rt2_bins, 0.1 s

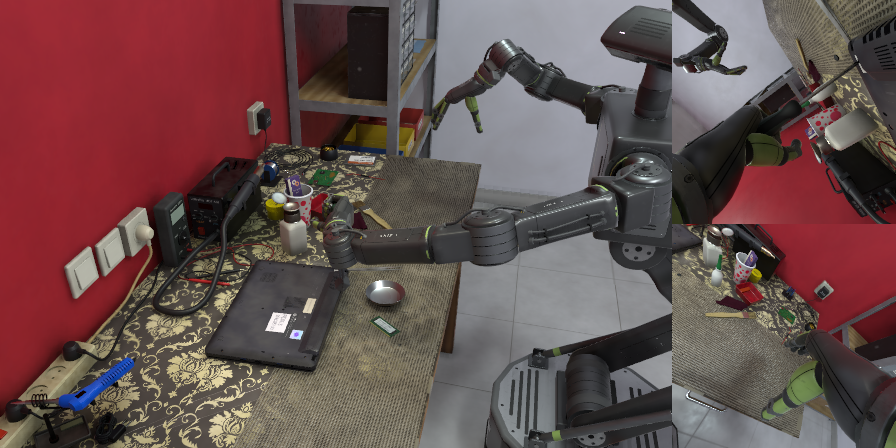R 439 -226 219, 0 0 -100, 100 0 0, 96, tips 15 -12 123, 21 106 124, 4 106 125, -13 107 122, -28 104 102. L 704 194 153, 87 -49 -9, 50 87 4, 0, tips 34 -44 120, 21 -42 65, 6 -40 65, -10 -37 61, -23 -37 56. Camera 285 1382 880, 26 -82 -52, -96 -29 -2

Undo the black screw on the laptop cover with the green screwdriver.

0 128 128 128 128 128 128 0 128 128 128 128 128 128 128 128 128 128 128 128 128 128 128 128 128 128 128 128 128 255 128 128 128 128 128 128 128 128 127 128 129 127 128 128 127
